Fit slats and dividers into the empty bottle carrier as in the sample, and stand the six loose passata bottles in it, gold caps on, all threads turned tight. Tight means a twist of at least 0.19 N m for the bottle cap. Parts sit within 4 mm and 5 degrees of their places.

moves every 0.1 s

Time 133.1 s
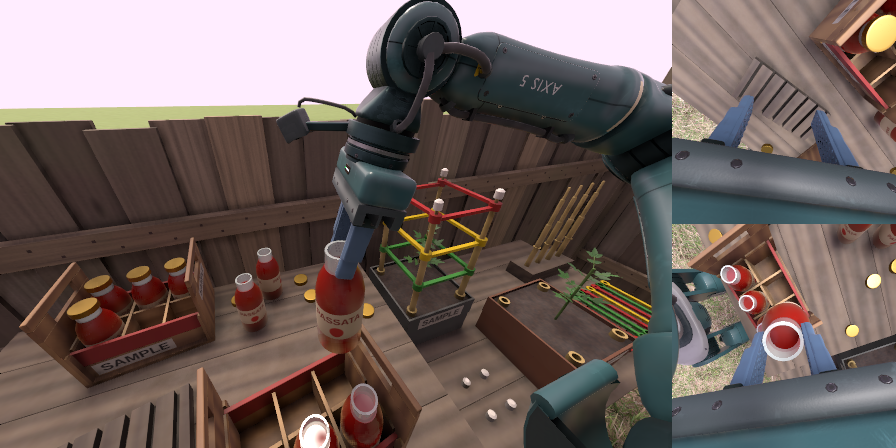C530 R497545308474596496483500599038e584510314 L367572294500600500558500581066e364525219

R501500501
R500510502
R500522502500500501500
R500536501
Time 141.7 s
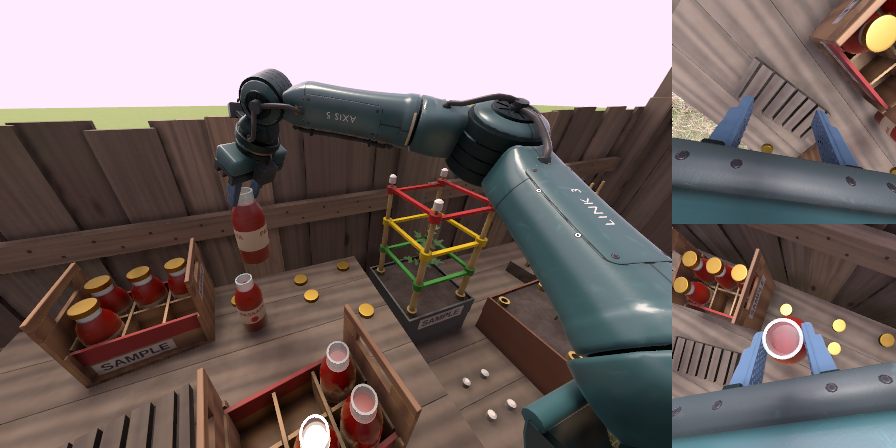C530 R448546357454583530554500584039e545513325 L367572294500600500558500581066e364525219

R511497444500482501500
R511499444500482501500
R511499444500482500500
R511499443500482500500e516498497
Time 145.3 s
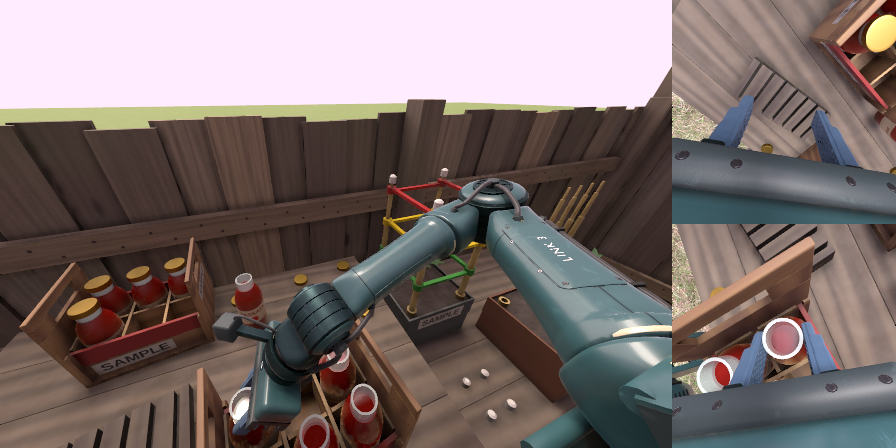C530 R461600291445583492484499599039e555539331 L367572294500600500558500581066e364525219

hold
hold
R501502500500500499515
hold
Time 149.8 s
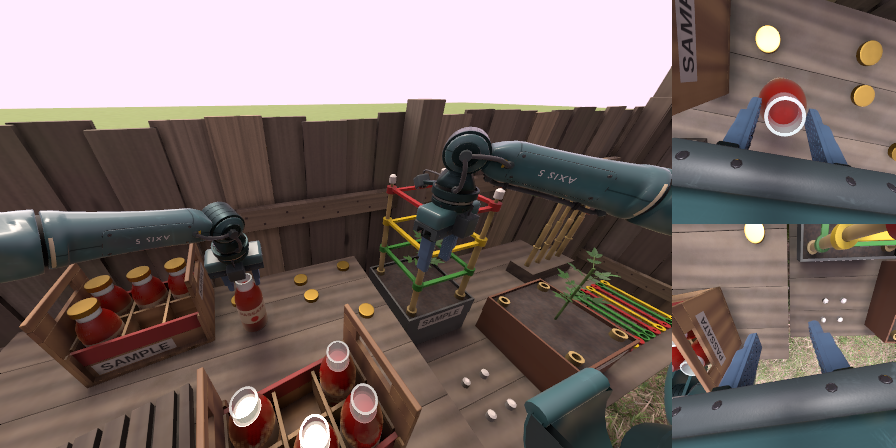C530 R544572340499600501586501551054e608531301 L439604356491596525594500533045e403529283

L500500500500500500460
L500500500500500500460
hold
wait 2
L503491496500501500500
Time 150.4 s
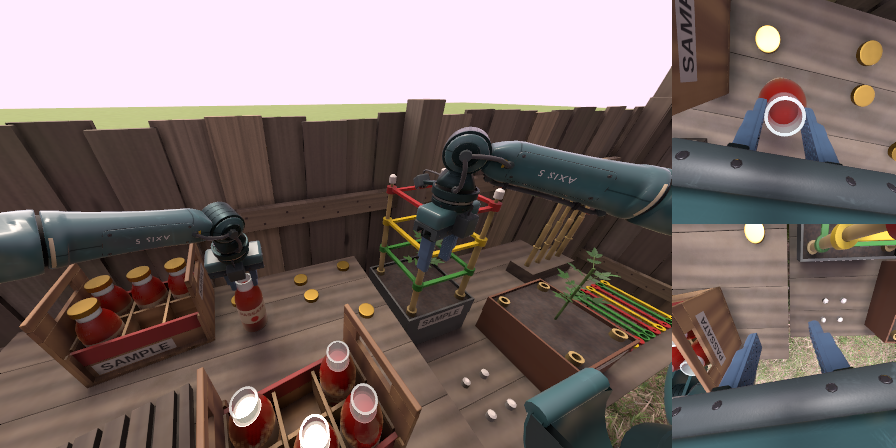C530 R544572340499600501586501551054e608531301 L439604356491596525594500533038e403529283

L507481490500503500500e497484494
L515469481501507500500e494476490
L521462472501510500500e492472486
L525460467500512500500
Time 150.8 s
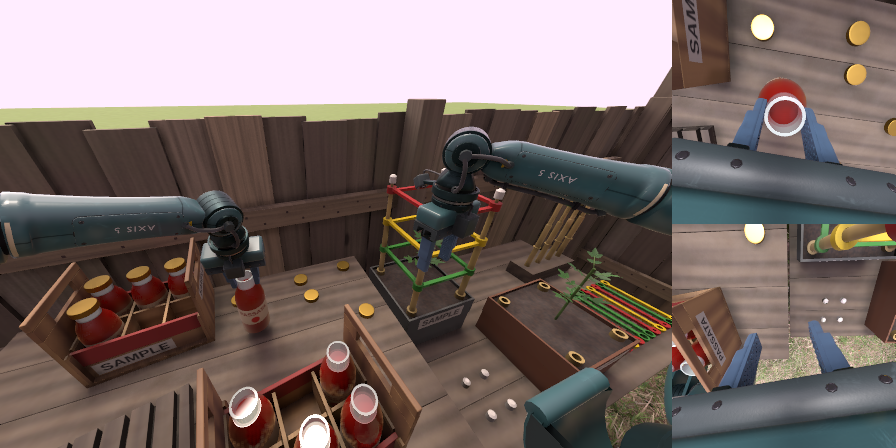C530 R544572340499600501586501551054e608531301 L445594348493596525597500524038e401520279

L525462466500512500500
L526463465501513500500
L526463465501513499500
L526463465500512500500
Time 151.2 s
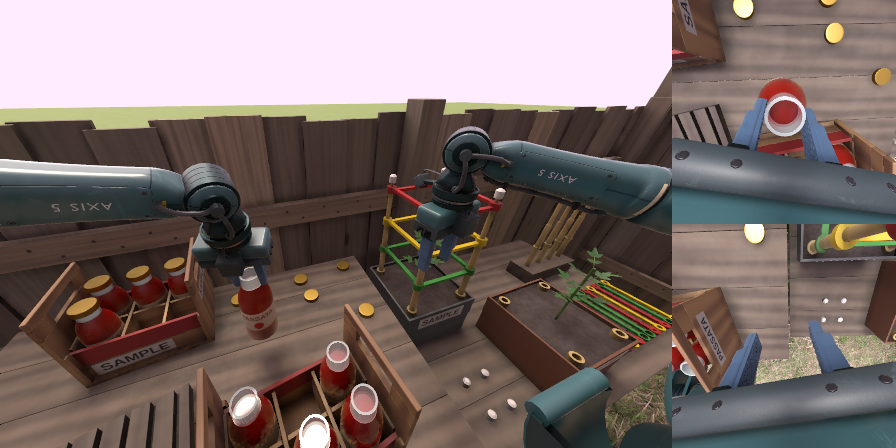C530 R544572340499600501586501551054e608531301 L455579333498597526600500506038e398511273

L526463466500512500500
L526462465501513500500
L525462465501512499500
L526463465501512500500e505480488
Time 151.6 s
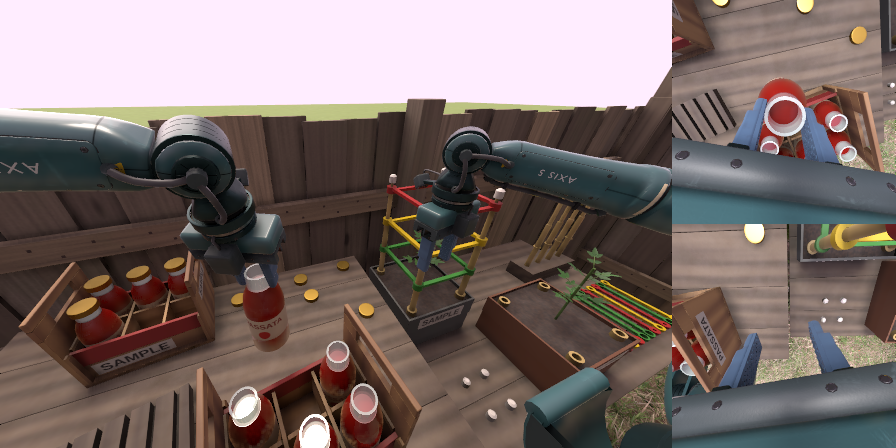C530 R544572340499600501586501551054e608531301 L466564318503597526599500488038e398503268

L526464466500513500500e507480489
L526464467500512500500e508482490
L523466469501511499500e507485491
L518473475501509499500e506488493
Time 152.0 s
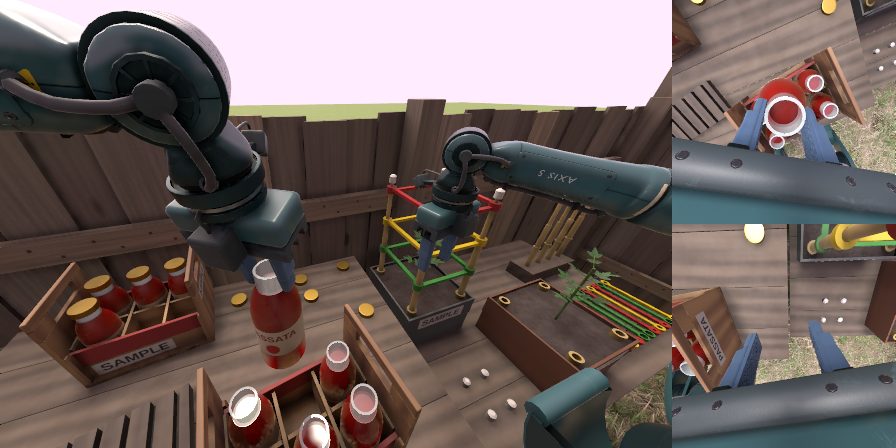C530 R544573340499600501586501551054e608531301 L476550304507597525596501470038e402496264

L512481483501506500500e505492495
L506490492500503500500e503496497
hold
L501498500
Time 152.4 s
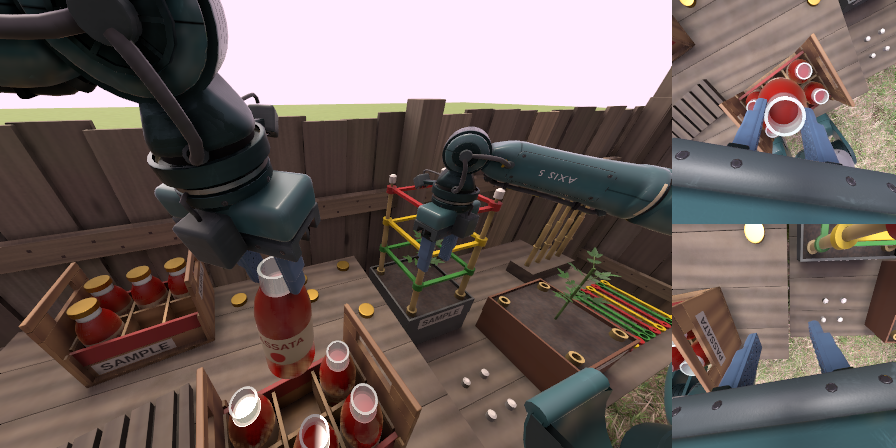C530 R544572340499600501586501551054e608531301 L480545299509597524594500465038e403493262

hold
hold
hold
L500509500
L500522500
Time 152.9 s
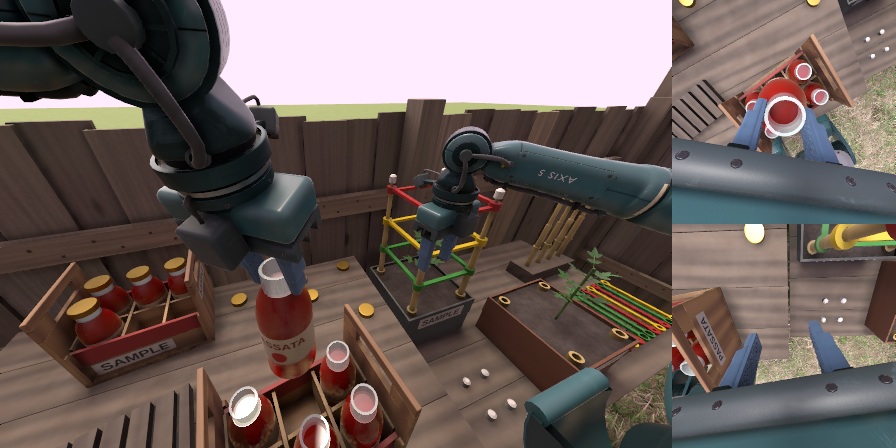C530 R544572340499600501586501551054e608531301 L480547299509597525594500465038e403494263

L500537500
L500546500
L500549499500500501500
L500546499e505511514
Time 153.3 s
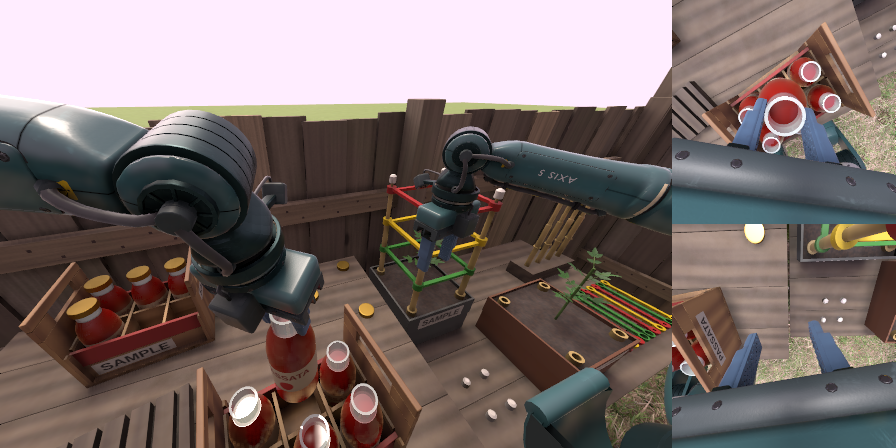C530 R544572340499600501586501551054e608531301 L480566300509596525594501465038e403500268

L500534498e505509511
L500523498e503507507
L500516499e503506505
L500514500e503505505
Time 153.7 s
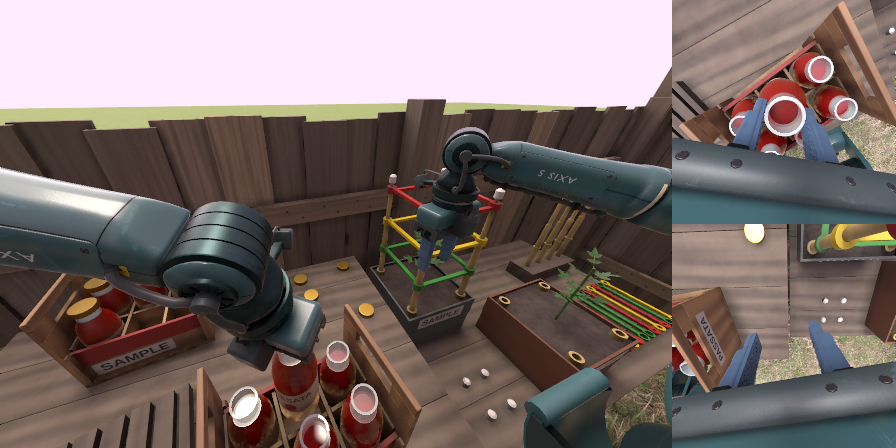C530 R544572340499600501586501551054e608531301 L480579299508597525594501465038e405503272

L500516500e503505506
L500520499e504508508
L500528499e506511510
L500534499e508514512
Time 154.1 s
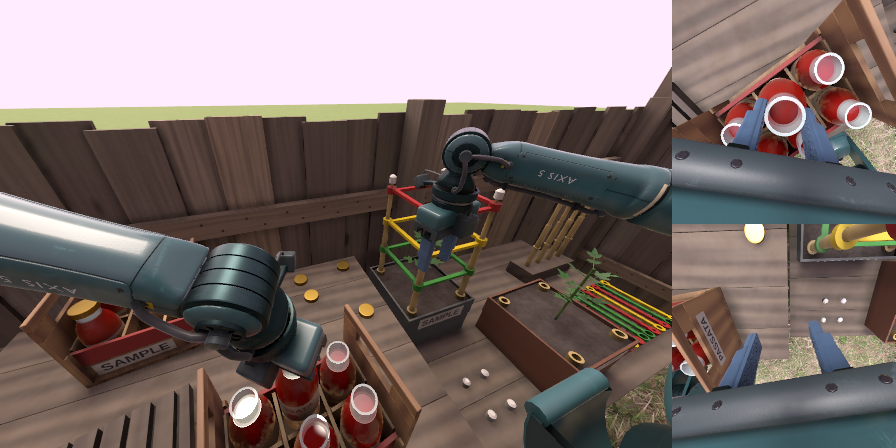C530 R544573340499600501586501551054e608531301 L480590300508596525594501465038e407507276

L500530499e507514511
L500521499e505510508
L500513499
L500509499
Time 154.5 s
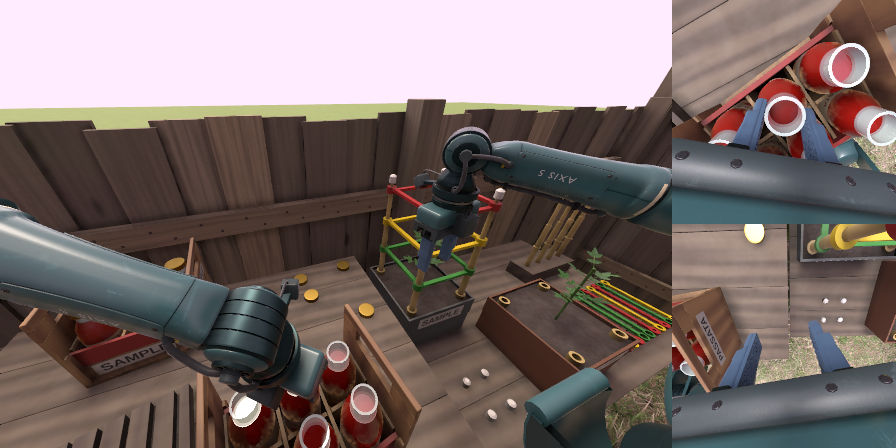C530 R544572340499600501586501551054e608531301 L480601299508596525594501465038e409512280

hold
hold
L500502500499500500515
hold
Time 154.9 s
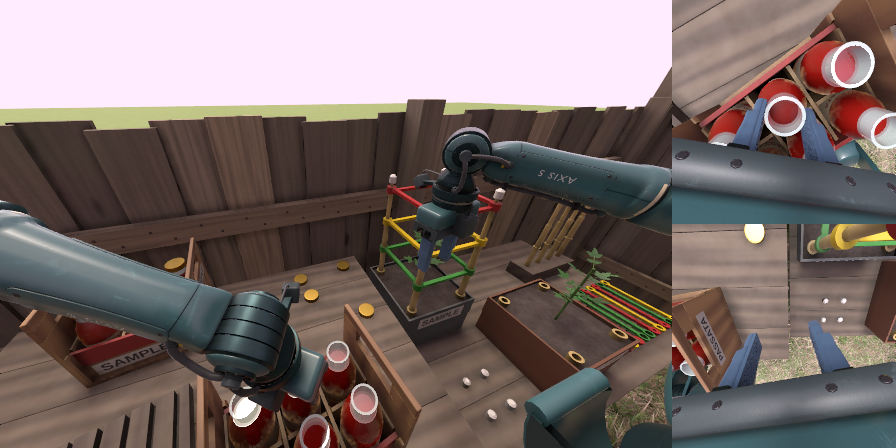C530 R544572340499600501586501551054e608531301 L480602300508596525594501465038e409513281

hold
hold
L500498500
L500488500
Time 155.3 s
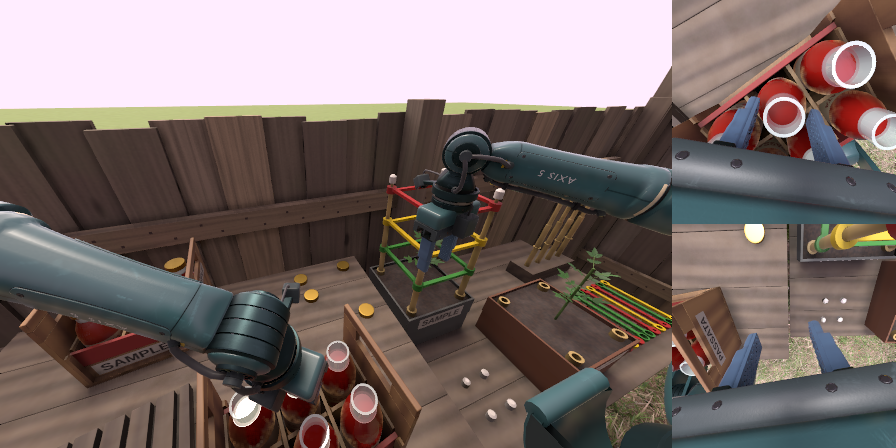C530 R544573340499600501586501551054e608531301 L480602299508597524594501465054e409513281

L499476501
L493468508501497499500
L485466518503493499503
R500500500 L476477531504489499500e484491485
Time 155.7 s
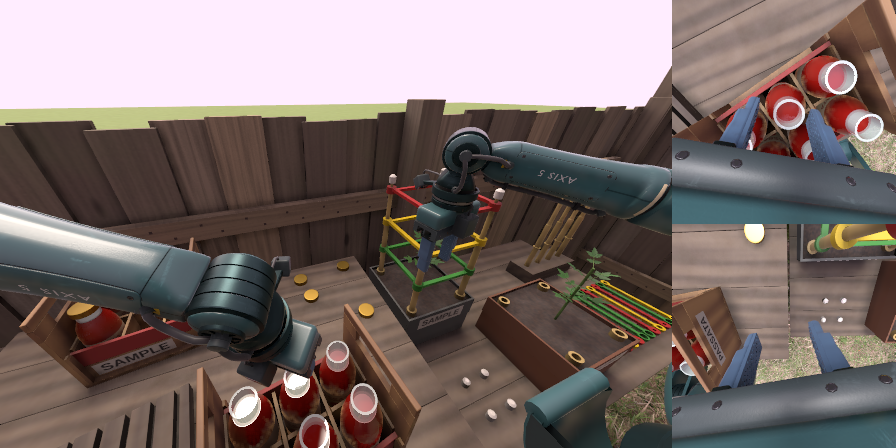C530 R544573340499600501586501551054e608531301 L477590303508596527595501470054e404508275

L469492541504486499504e485499490
L465499546505484499500
L463500547505483500500
L463500546506483500500
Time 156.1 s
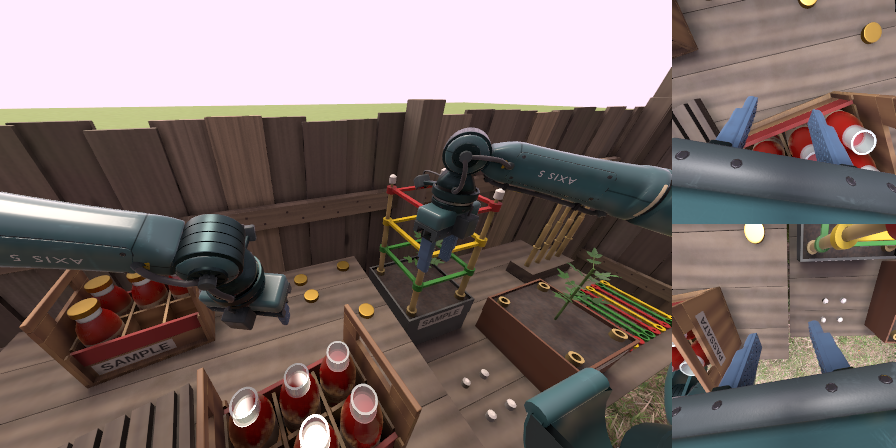C530 R544573340499600501586501551054e608531301 L463587322502594534600501492058e398509272

L464500546506483500504
L464500546506483501500e499505502
L464500545506483501500e503505505
L464500545506484501500e505507507
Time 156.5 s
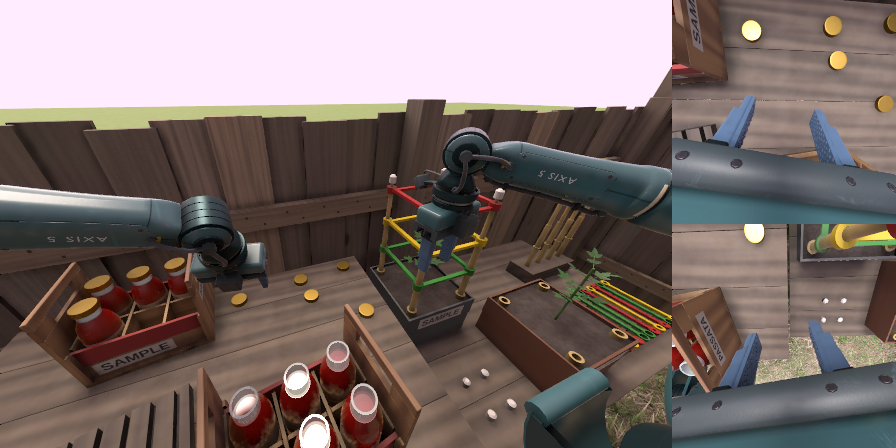C530 R544573340499600501586501551054e608531301 L447587342492591542598501517062e397512273

L463501545505484502504
L464504545505483502500
L465509543505484502500
L467519540505485503500
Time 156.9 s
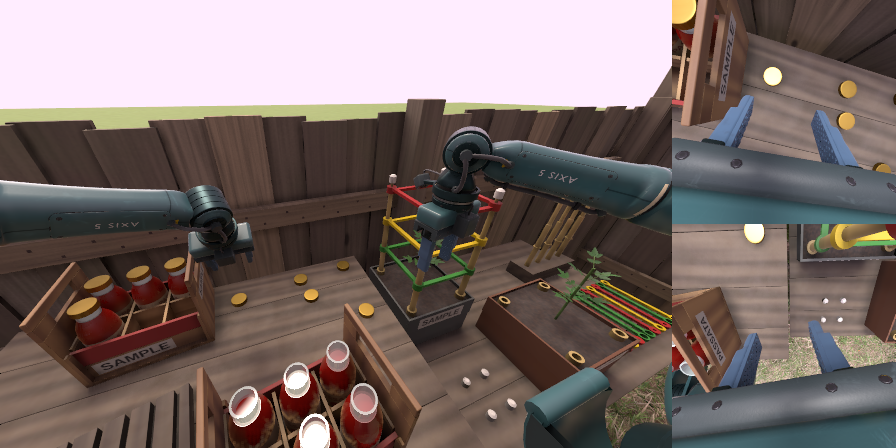C530 R544572340499600501586501551054e608531301 L432589361480587544591501541066e401518278

L471530536505487503500
L478541528504490502500
L484548520503492501500
L491552512502495501500e514534512
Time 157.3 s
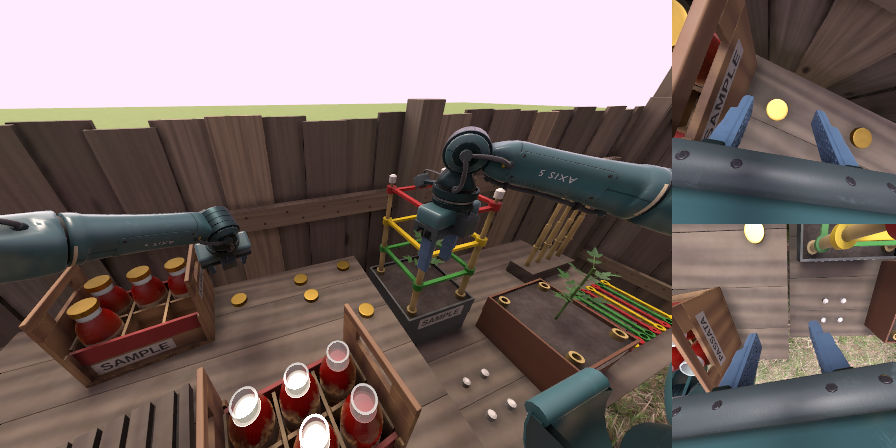C530 R544572340499600501586501551054e608531301 L421605374470584545583501555066e407532286

L496551506e511534509
L499541502e505531505
L500528500e502524502
L501514500
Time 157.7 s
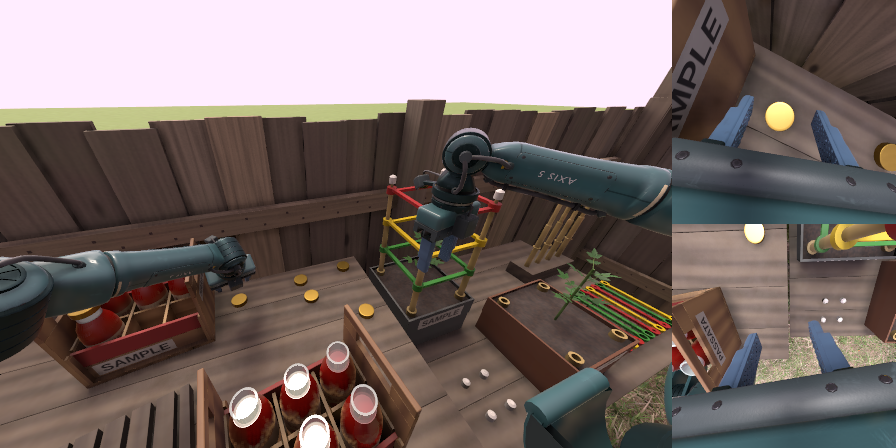C530 R544573340499600501586501551054e608531301 L420623376469584545582501557066e410545288

hold
hold
hold
L500511500
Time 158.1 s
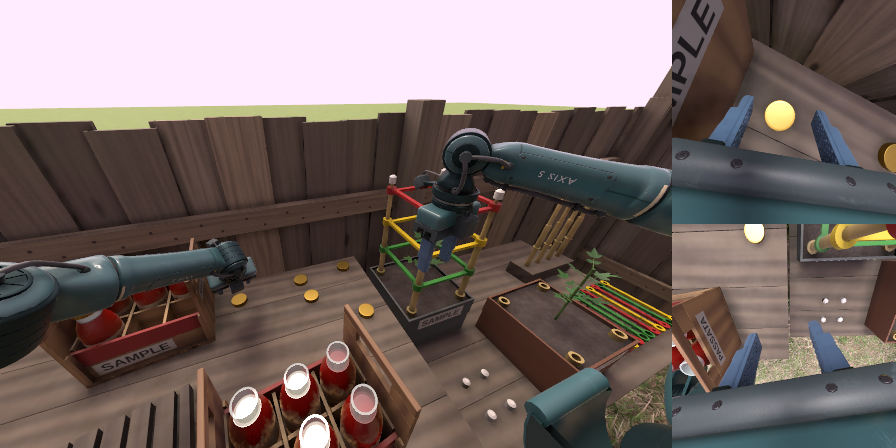C530 R544573340499600501586501551054e608531301 L420624376469583545583500556066e410546288

L501521501500499500496
L502527501
L501526501
L500524500
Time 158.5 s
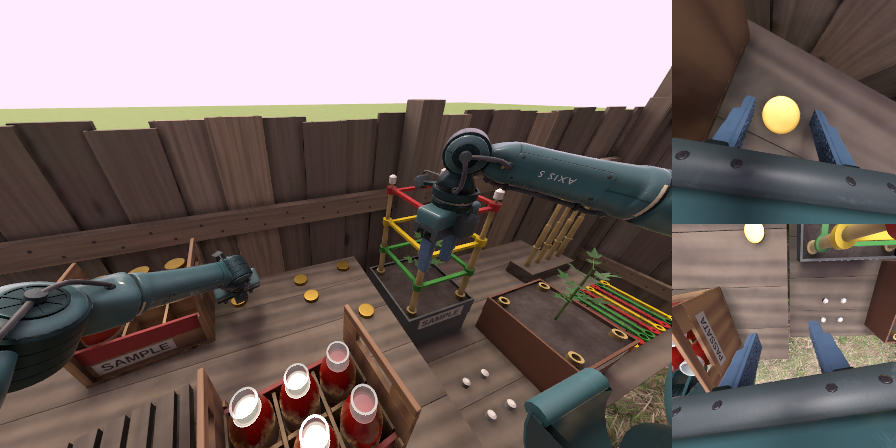C530 R544573340499600501586501551054e608531301 L421635376468584545582500557062e414553289

L500518500
L500510500
hold
hold
L500500500500500500460
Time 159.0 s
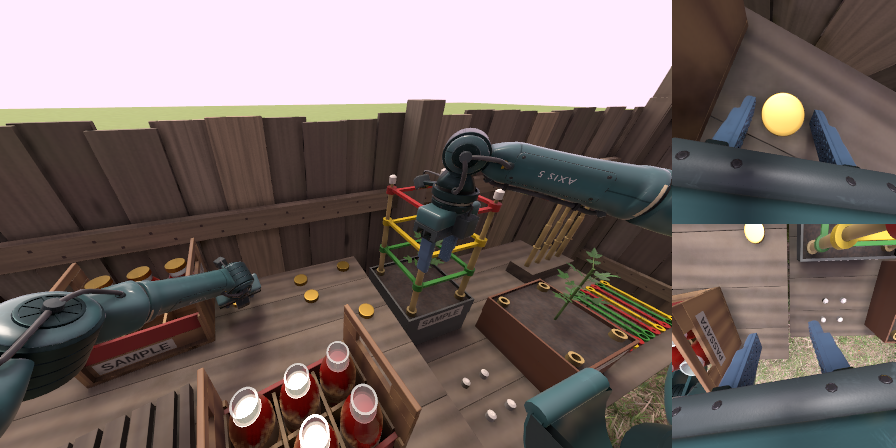C530 R544573340499600501586501551054e608531301 L421639376468584545582500557062e416557289

L500500500500500500460
L500500500500500500460
L499500500500500500460
L499500500500500500490
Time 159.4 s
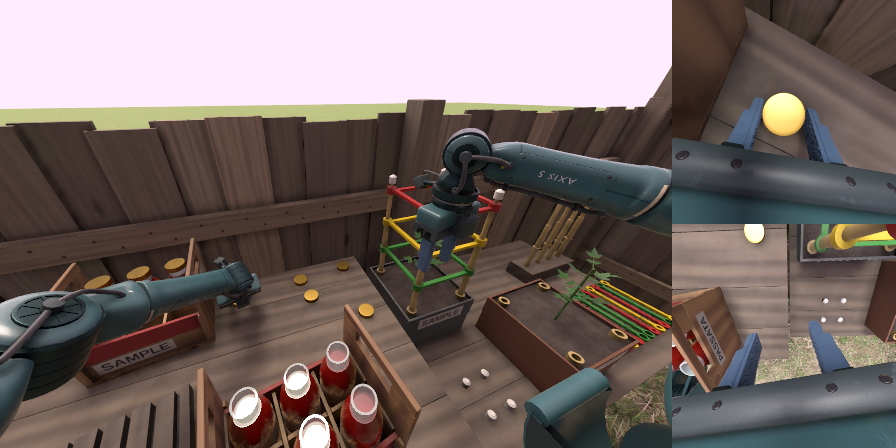C530 R544573340499600501586501551054e608531301 L421639376468584545582500557045e416557289

L500500500500500500490
L500500500500500500490
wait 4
L500488500
L500475500
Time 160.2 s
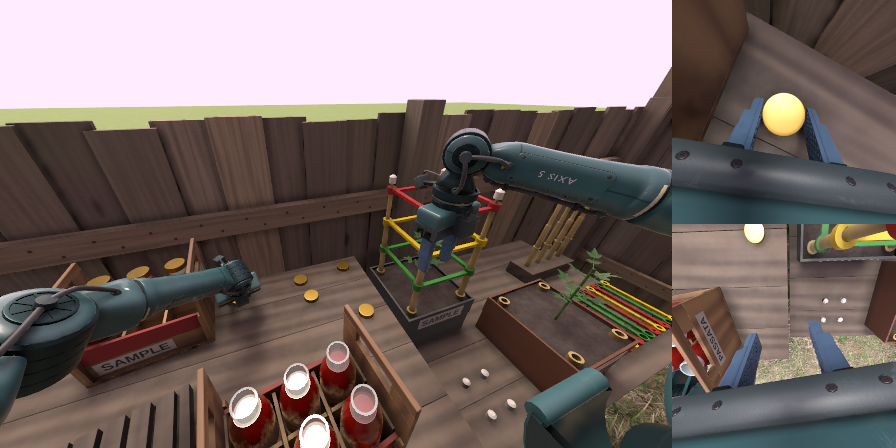C530 R544573340499600501586501551054e608531301 L421635376468583545582500557044e415556289

L500460501
L501452500
L504446497500503500500
L508448491499506500500e484459491
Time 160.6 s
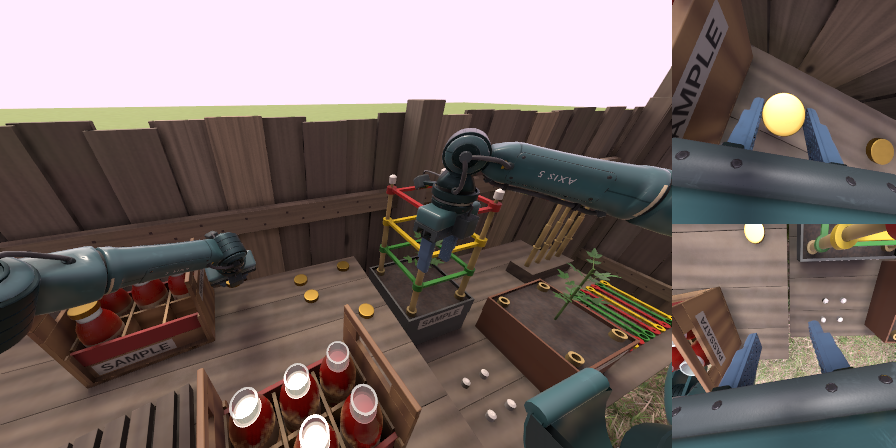C530 R544573340499600501586501551054e608531301 L422615375470583546584500555044e409542288

L518456481499512500500
L528467471500519500500
L534478464500523500500
L537485460500525499500
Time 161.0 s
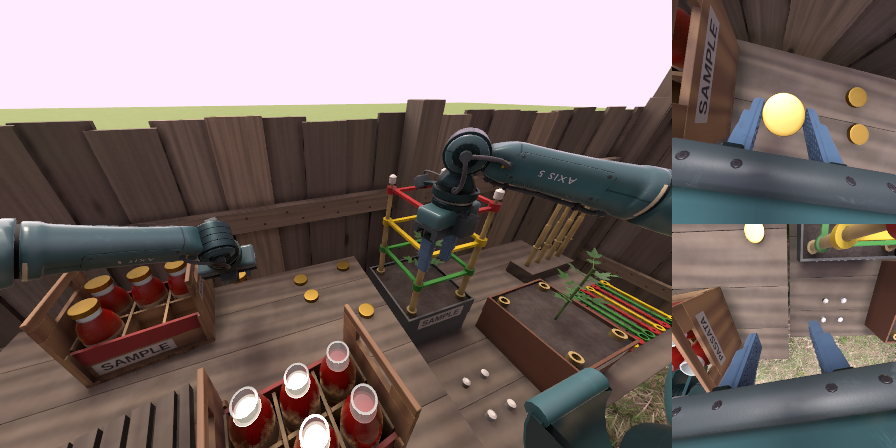C530 R544573340499600501586501551054e608531301 L434602362483583553596501529044e400527281

L539488458500526499500
L539488458500527500500e485483483
L539488458499527500500e489484485
L539488457499526500500e490487486
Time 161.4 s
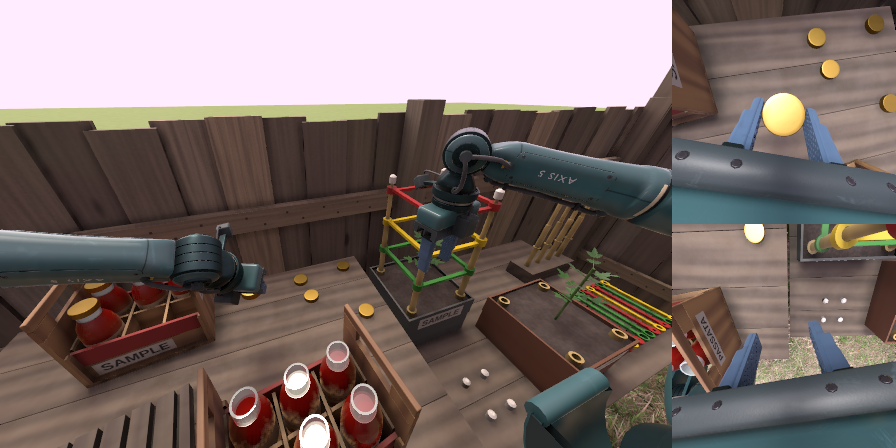C530 R544573340499600501586501551054e608531301 L450596344505584555600501490044e392520273

L539488457500526500500e492489488
L539488457500526500500e495489490
L539488457499527500500e497490492
L538488456499527499500e498489492
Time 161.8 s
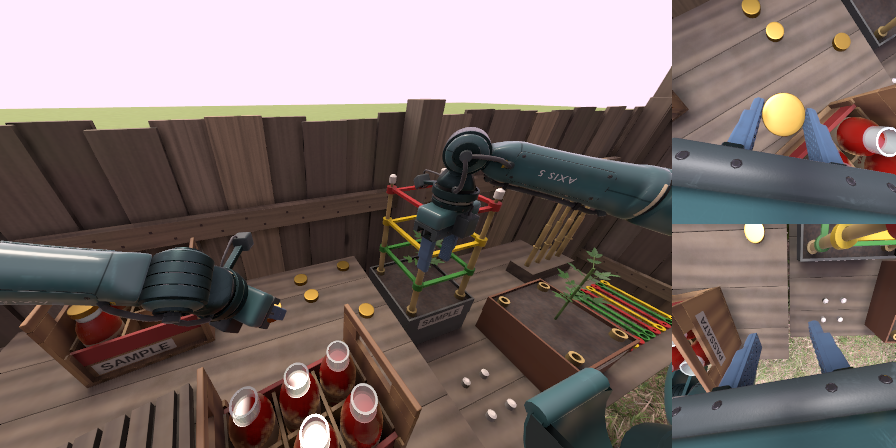C530 R544572340499600501586501551054e608531301 L466591325525584549588501453044e390515269

L538488456500526499500e502488495
L538488456500526500500
L538488455499526500500
L537487455499526500500e509490502
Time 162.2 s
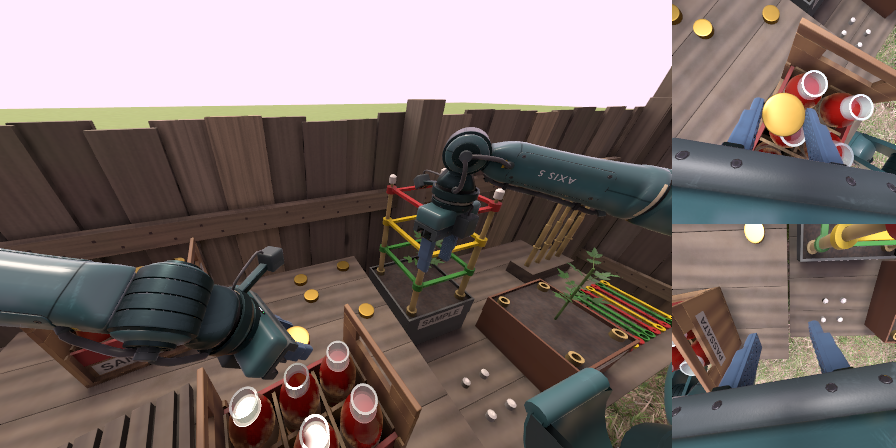C530 R544573340499600501586501551054e608531301 L482585305541584536564501423044e392510267

L536487456500526500500e512491504
L534488459500524499500e513492505
L526492468500518499500
L518494477500513500500
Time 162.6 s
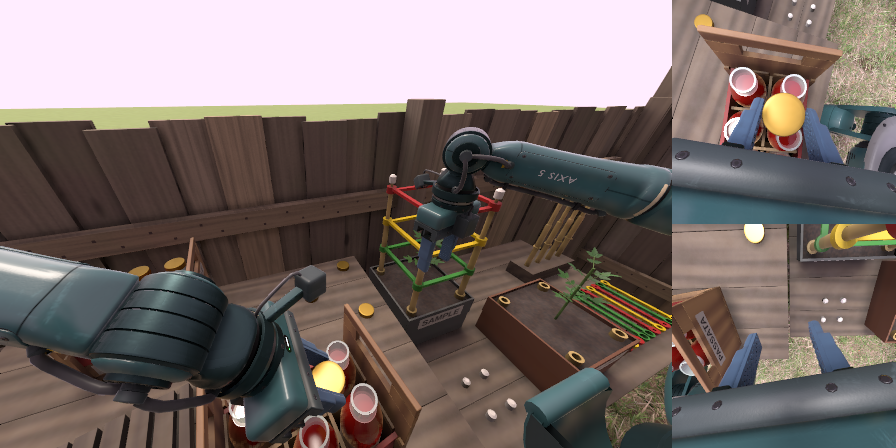C530 R544572340499600501586501551054e608531301 L495581289550584521537501407044e397506269

L508497489500507500500
L502499497
L500500500
hold
L502501501
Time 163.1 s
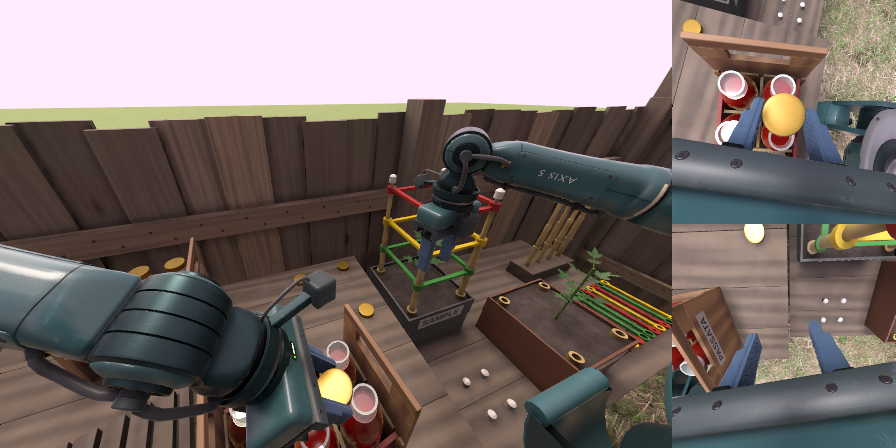C530 R544572340499600501586501551054e608531301 L496580287551584519534501406044e398506270

L510502504
L519505508
L525510510499500500500
L524516510
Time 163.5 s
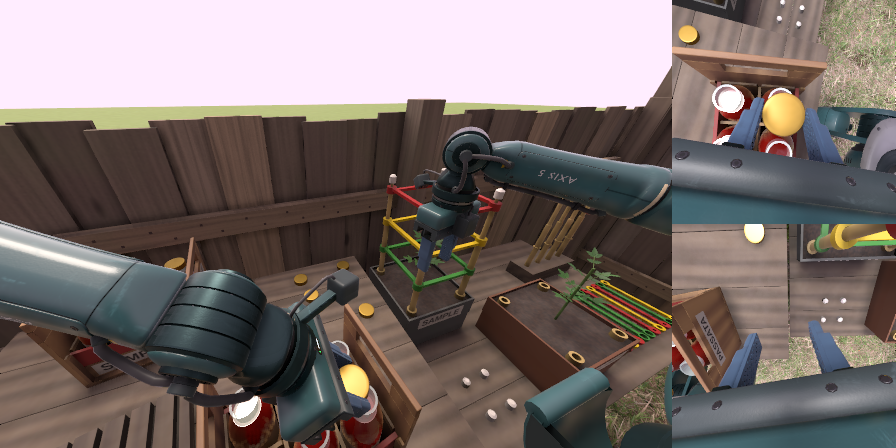C530 R544572340499600501586501551054e608531301 L503583290551584518534500406044e405508276

L515523507e521509516
L505527502e512511512
L500523500e505513509
L499516499e503511506
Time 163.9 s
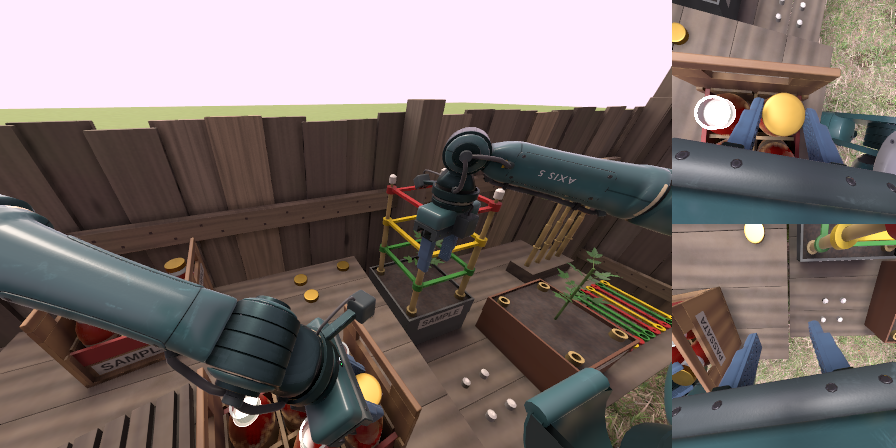C530 R544573340499600501586501551054e608531301 L507593292551584518534500406044e411513282

L500512500e502507504
L500509500
L500505500
hold
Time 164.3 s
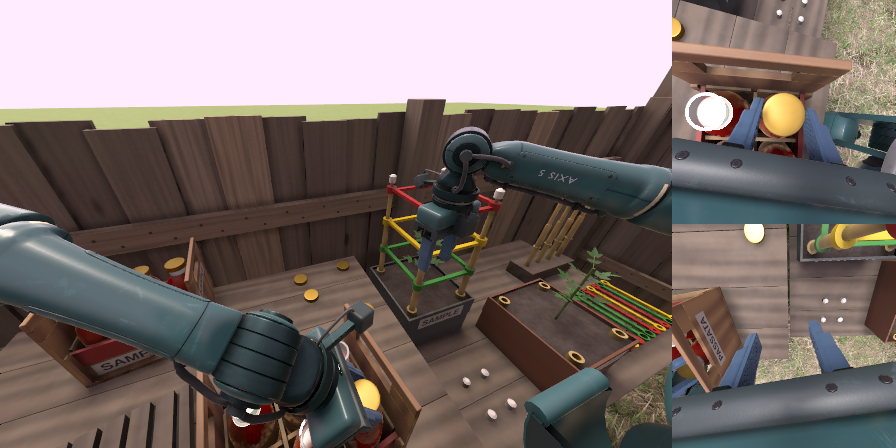C530 R544572340499600501586501551054e608531301 L507597292551584519534500406044e412515283

hold
L500500500
L500499500500500500510
L500499500500500500506
hold
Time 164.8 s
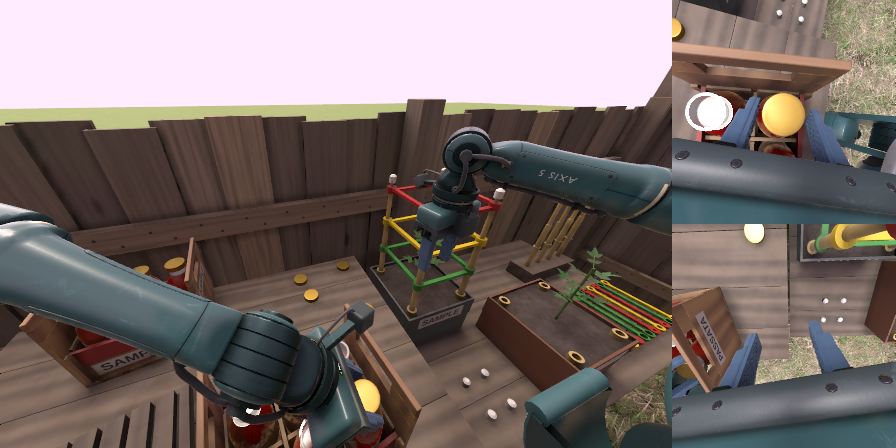C530 R544572340499600501586501551054e608531301 L507596292551584519534501406052e412515283

hold
hold
hold
L500491500
L500484500500498501500
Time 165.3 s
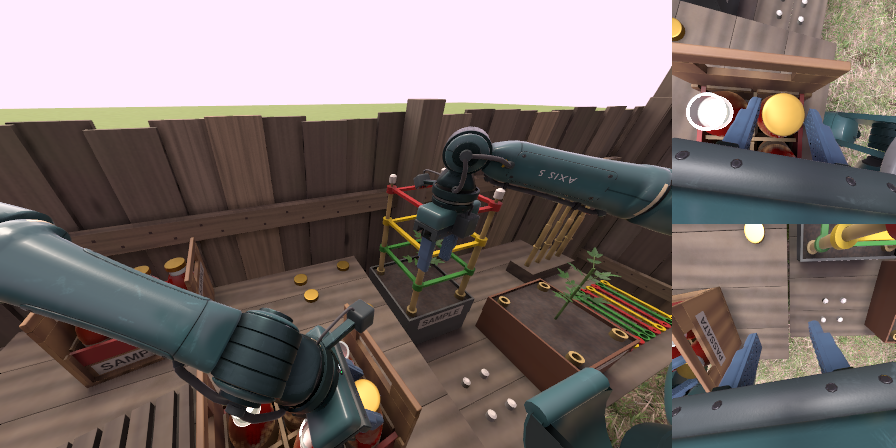C530 R544572340499600501586501551054e608531301 L507595292551584519534500406050e412514282

L499488501498488504500
L499496502496476507469e522485501
L498501503493467509500e534484503
L498502502491462510500
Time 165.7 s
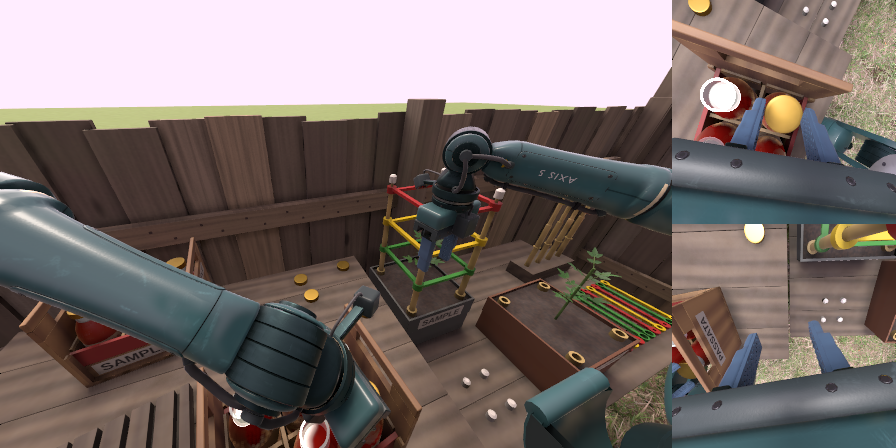C530 R544572340499600501586501551054e608531301 L506592293536589527561500421036e420508282

L498502501489460510500
L497502500488459509500
L498501499487459506500e527497501
L499501498486459504500
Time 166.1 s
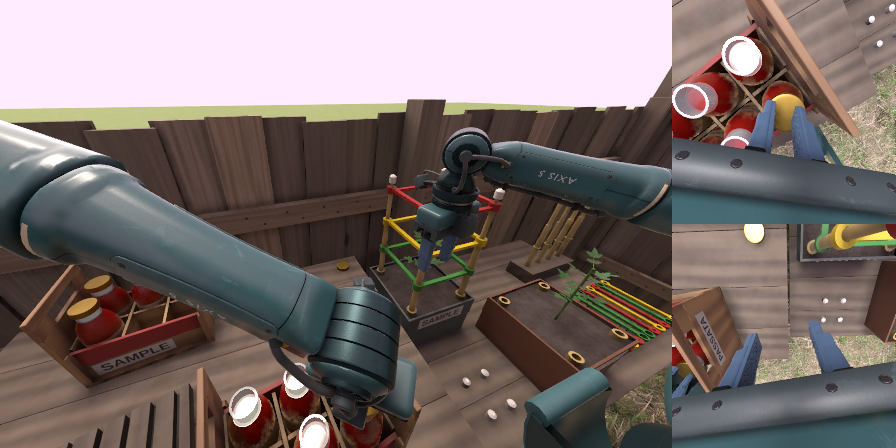C530 R544573340499600501586501551054e608531301 L505593293508597524595500470019e434505283

L500501497485459501500
L501501497486461499500
L502501498488466499500
L502500498490473498500
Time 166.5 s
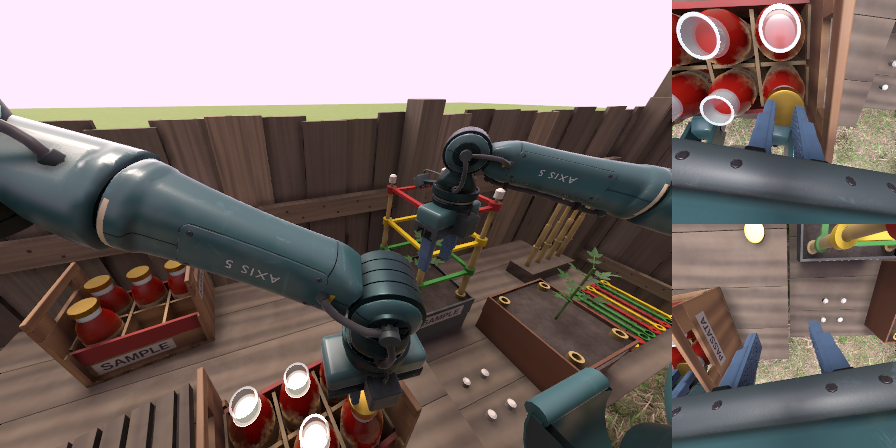C530 R544572340499600501586501551054e608531301 L506593291498600505596500527019e438508285

L501500499495485498500
L500500500498495499500
hold
L500500500500500500500
